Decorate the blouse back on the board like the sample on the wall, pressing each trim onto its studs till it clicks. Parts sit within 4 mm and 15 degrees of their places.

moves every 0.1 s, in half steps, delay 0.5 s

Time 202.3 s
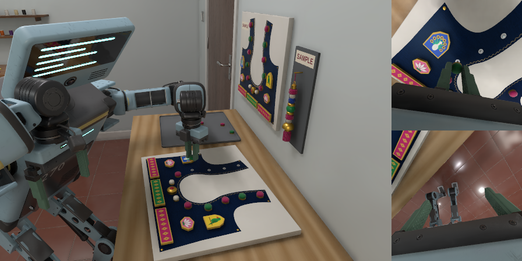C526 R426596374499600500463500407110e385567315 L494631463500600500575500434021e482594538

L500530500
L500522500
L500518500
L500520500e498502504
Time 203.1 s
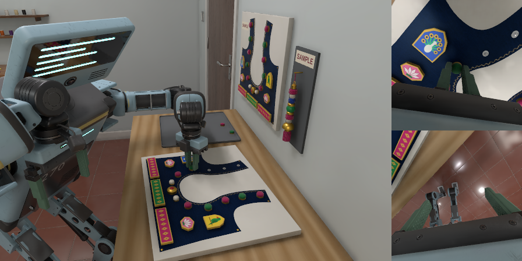C526 R426596374499600500463500407110e384567315 L493641463500600500575500434021e482599538

L500502500
L500498500
hold
hold
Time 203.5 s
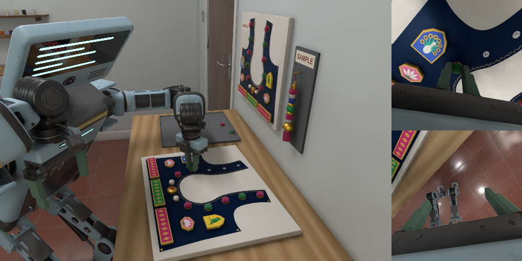C526 R425596374500600500463500407110e384567315 L493641463500600500575500434021e482598538

hold
L500496500
L500494500
hold
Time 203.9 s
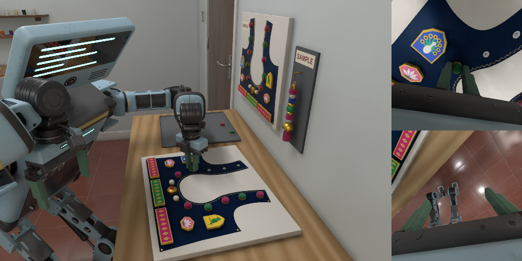C526 R426596374499600500463500407110e384567315 L493641463500600500575500434021e482598538

hold
L500494500500500500511
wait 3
L500494500
L500478500
L504466512
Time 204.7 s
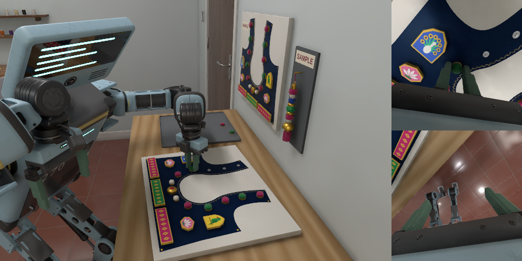C526 R426596374499600500463500407110e384567315 L493641463500600500575500434032e482598538

L511462537
L522468563
L530480584
L536492597
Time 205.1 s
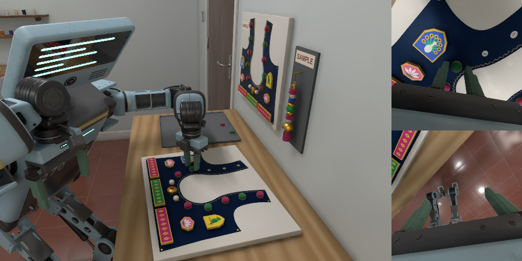C526 R426596374499600500463500407110e384567315 L494638463500600500575500434032e482597538

L535500599
L534500601e453492567
L535500599
L535500599
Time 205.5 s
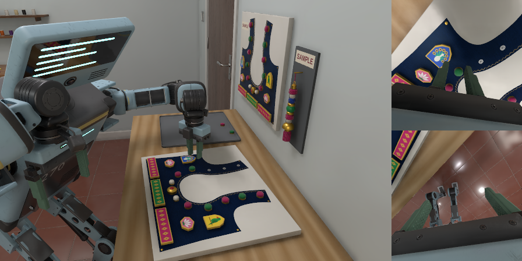C526 R426596374499600500463500407110e384567315 L498632475500600500575500434032e478595548

L535502599
L535500599500500500500
L535500599
L535500599
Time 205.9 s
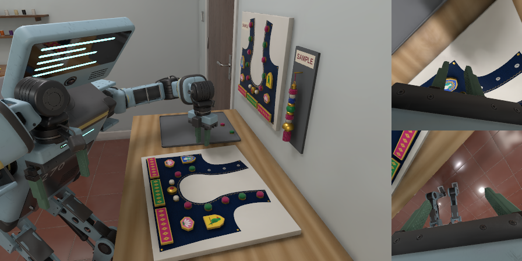C526 R426596374499600500463500407110e384567315 L506631497500600500575500434032e468594562

L535500599
L535502599
L534508596
L534514596
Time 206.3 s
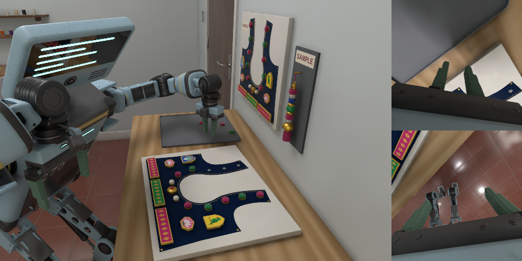C526 R426596374499600500463500407110e384567315 L514631519500600500575500434032e459594571

L534520596
L532522591
L530518584
L524512566
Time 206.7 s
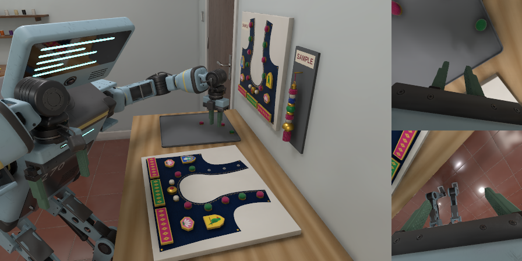C526 R426596374499600500463500407110e384567315 L521632538500600500575500434032e455593574

L517506548
L510502528
L506500511
hold
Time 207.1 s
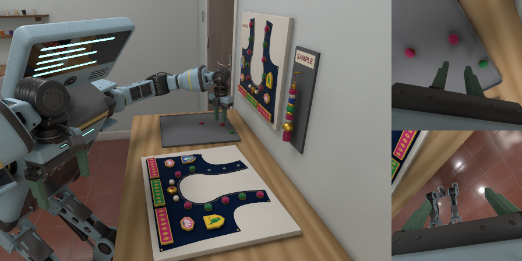C526 R426596374499600500463500407110e384567315 L529636561500600500575500434032e454594575

hold
hold
L500518500
L501536498e498500504
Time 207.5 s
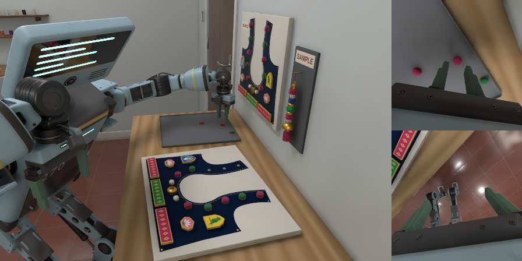C526 R426596374499600500463500407110e384567315 L532637568500600500575500433032e456594574

L501538498
L500530500
L499520502
L500510500
